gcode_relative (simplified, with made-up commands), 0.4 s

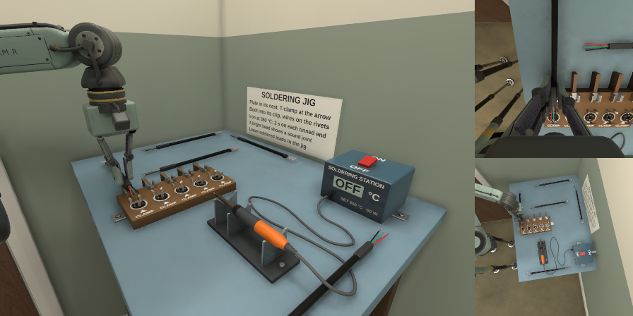R 462 168 56, 0 0 -100, 100 -8 0, 10. Base. Camera 325 -343 283, 62 68 -38, 74 -68 0

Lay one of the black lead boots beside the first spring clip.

G91 G1 X-1.2 Y1.3 Z-13.1 A0.0 B0.0 C0.5 S20.0
